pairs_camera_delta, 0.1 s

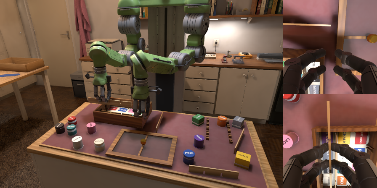R -199 29 1016, 2 92 39, 30 -38 87, 0, tips 18 -7 146, 18 7 146, -18 7 146, -18 -7 146. L 4 95 905, 3 92 38, -29 37 -88, 15, tips 18 16 147, 18 -15 147, -18 -15 147, -18 15 146. Base. Camera 1374, -3 -92 -40

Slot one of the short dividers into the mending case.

R: position x=+47 y=-13 z=+29 rotation rx=+0.7 ry=+0.6 rz=-0.1 thumb thumb_x=+0 thumb_y=+14 thumb_z=-7 index index_x=+0 index_y=-21 index_z=-11 middle middle_x=+0 middle_y=-20 middle_z=-11 ring ring_x=+0 ring_y=+20 ring_z=-11 | L: position x=+45 y=+18 z=-43 rotation rx=-1.1 ry=-0.4 rz=-0.2 grip=+1 thumb thumb_x=+0 thumb_y=+0 thumb_z=+0 index index_x=+0 index_y=+0 index_z=+0 middle middle_x=+0 middle_y=+0 middle_z=+0 ring ring_x=+0 ring_y=+0 ring_z=+0 | base forward=+0 left=+0 turn_left=+0.0
